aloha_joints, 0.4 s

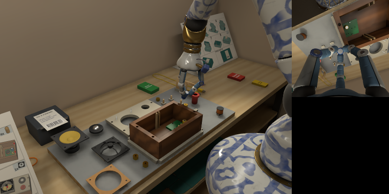R joints 0 31 -25 109 23 49 -77, 466 -123 148, -3 10 -99, 77 63 4, 15, tips 0 -15 146, 14 8 147, -13 7 146. Torso joints 592. Base. Camera -30 545 584, 64 -60 -49, -68 -73 0
[0.005, 0.534, -0.429, 1.897, 0.400, 0.859, -1.352, 0.10, 0.000, -0.015, 0.146, 0.014, 0.008, 0.147, -0.013, 0.007, 0.146, 0.592, 0.000, 0.000, 0.000]

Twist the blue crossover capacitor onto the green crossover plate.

[-0.104, 0.451, -0.380, 2.013, 0.153, 0.688, -1.586, 0.00, 0.000, -0.010, 0.144, 0.005, 0.002, 0.143, -0.006, 0.004, 0.142, 0.592, 0.000, 0.000, 0.000]
